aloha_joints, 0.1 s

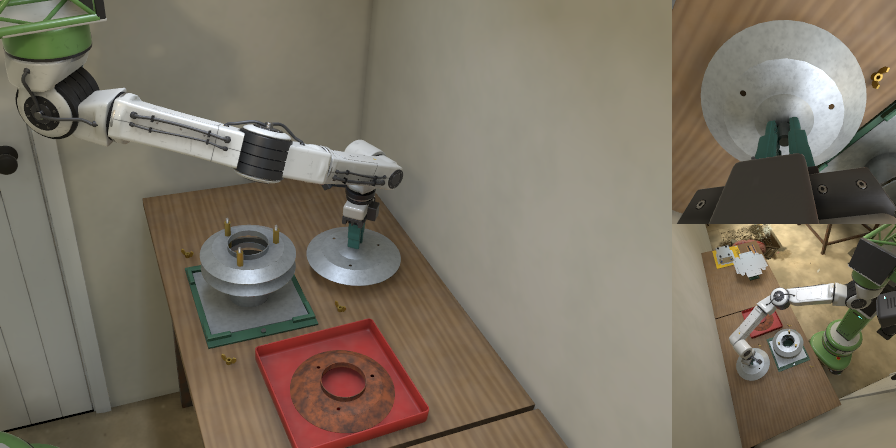R joints 50 82 -114 54 -82 66 -118, 891 -211 84, 0 0 -100, -85 -53 0, 15. Torso joints 561. Base. Camera 5 -1141 1044, 54 61 -58, 78 -63 6
[0.873, 1.432, -1.998, 0.937, -1.426, 1.147, -2.061, 0.16, 0.561, 0.000, 0.000, 0.000]

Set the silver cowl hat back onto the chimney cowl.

[0.916, 1.523, -1.971, 1.048, -1.404, 1.203, -2.015, 0.00, 0.561, 0.000, 0.000, 0.000]
